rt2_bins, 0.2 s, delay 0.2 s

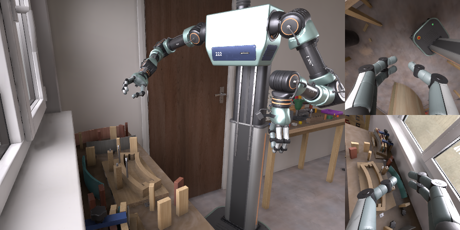R 504 -304 1173, 80 38 -46, 60 -56 57, 24, tips 0 -21 145, 12 20 147, -12 20 147. L 305 298 1018, 0 0 -100, -75 -66 1, 23, tips 0 21 145, 12 -19 146, -12 -19 146. Base. Camera 1076 541 1320, -69 -68 -25, -70 71 -1

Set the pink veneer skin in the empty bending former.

0 112 104 98 120 161 102 207 128 128 128 128 128 128 128 128 128 128 128 128 128 128 128 206 128 128 128 128 128 128 128 128 128 128 128 128
